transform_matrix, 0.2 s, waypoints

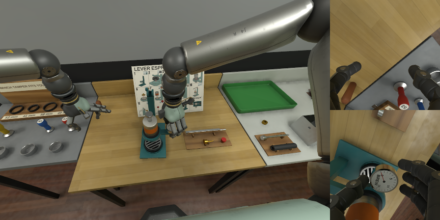R 454 -79 173, -1 -1 -100, -90 -44 1, 52, tips 0 -34 144, 23 28 145, 0 35 146, -23 30 146. L 547 304 147, 3 1 -100, -64 77 -1, 74, tips 0 47 145, 23 -102 129, 0 -45 146, -23 -101 131. Base. Camera 134 -9 643, 66 -9 -74, -13 -99 0
right matrix: 0.441 -0.898 -0.007 0.454 -0.898 -0.441 -0.007 -0.079 0.003 0.010 -1.000 0.173; gripper: 0.052; thumb: 0.000 -0.034 0.144; index: 0.023 0.028 0.145; middle: 0.000 0.035 0.146; ring: -0.023 0.030 0.146
left matrix: -0.771 -0.637 0.031 0.547 -0.637 0.771 0.008 0.304 -0.029 -0.013 -0.999 0.147; gripper: 0.074; thumb: 0.000 0.047 0.145; index: 0.023 -0.102 0.129; middle: 0.000 -0.045 0.146; ring: -0.023 -0.101 0.131
base: 0.000 0.000 0.000

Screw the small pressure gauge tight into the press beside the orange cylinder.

right matrix: 0.733 -0.681 -0.006 0.455 -0.681 -0.733 0.000 -0.078 -0.005 0.005 -1.000 0.173; gripper: 0.048; thumb: 0.000 -0.032 0.145; index: 0.023 0.027 0.146; middle: 0.000 0.032 0.146; ring: -0.023 0.028 0.147
left matrix: -0.771 -0.637 0.030 0.547 -0.637 0.771 0.008 0.304 -0.028 -0.013 -1.000 0.147; gripper: 0.075; index: 0.023 -0.103 0.129; middle: 0.000 -0.046 0.146; ring: -0.023 -0.103 0.128
